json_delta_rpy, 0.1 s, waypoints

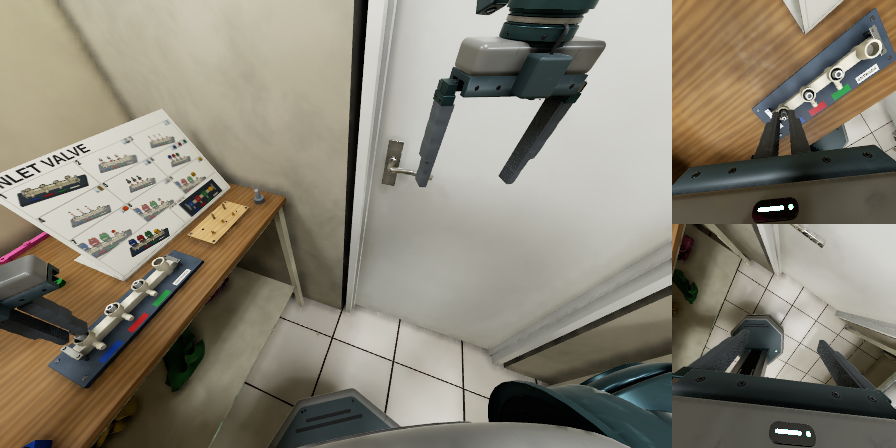R 391 -267 316, 0 0 -100, -12 -99 0, 128. L 365 449 73, 0 0 -100, 50 -87 0, 16. Base. Camera 132 -13 514, 69 -12 -72, -18 -98 0

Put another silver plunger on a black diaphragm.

{"right": {"position": {"x": 0.2, "y": -0.1, "z": 0.0}, "rotation": {"roll": 0.0, "pitch": 0.1, "yaw": 0.8}}, "left": {"position": {"x": 7.1, "y": -3.0, "z": 33.3}, "rotation": {"roll": 0.1, "pitch": -0.3, "yaw": -0.3}, "grip": 0.18}, "base": {"forward": 0.0, "left": -0.1, "turn_left": -0.1}}
